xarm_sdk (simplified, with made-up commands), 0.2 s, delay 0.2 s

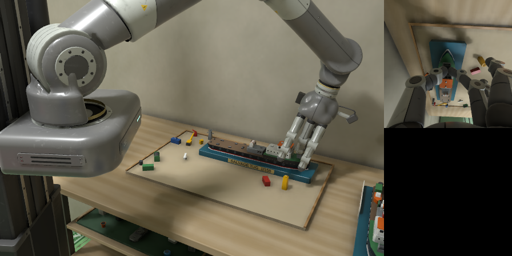R 590 349 97, -21 12 -97, -44 -90 -1, 0, tips 0 -13 176, 30 94 176, 0 10 178, -30 95 176. Base. Camera 332 -660 567, -6 92 -39, 100 7 1
arm.set_servo_cartesian([590.0, 349.1, 97.1, -179.2, 14.0, -26.0])
arm.set_gripper_position(0)
arm.move_thumb(0.0, -12.7, 175.9)
arm.move_index(30.3, 93.9, 176.2)
arm.move_middle(0.0, 9.7, 178.2)
arm.move_ring(-30.3, 94.6, 176.5)
base.move(0.0, 0.0, 0.0)

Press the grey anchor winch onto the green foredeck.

arm.set_servo_cartesian([590.1, 349.5, 85.3, -179.2, 14.0, -25.9])
arm.move_thumb(0.0, -4.6, 171.9)
arm.move_index(30.3, 94.0, 176.1)
arm.move_middle(0.0, -2.4, 173.0)
arm.move_ring(-30.3, 93.8, 176.2)
base.move(0.2, 0.0, 0.0)
